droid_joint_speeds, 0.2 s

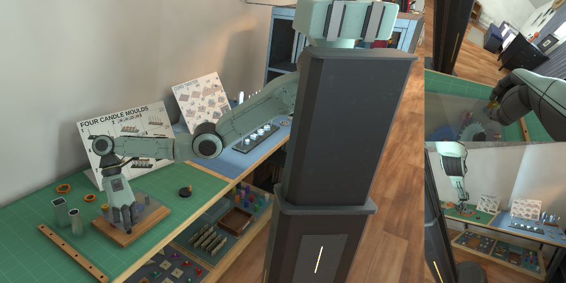R joints -87 46 45 33 -108 -114, 17 589 75, 0 0 -100, -90 -43 0, 18, tips 19 37 149, 30 74 149, 8 75 150, -13 49 78. Torso joints 730. Base. Camera -801 357 821, 88 -5 -47, -4 -100 3

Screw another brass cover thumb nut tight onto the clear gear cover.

[0.11, -0.47, 0.90, 0.24, 0.23, 1.12, 0.99, 0.010, 0.073, -0.044, -0.003, -0.039, -0.017, -0.001, -0.030, -0.018, 0.000, 0.000, -0.009, 0.000, 0.000, 0.000, 0.00]
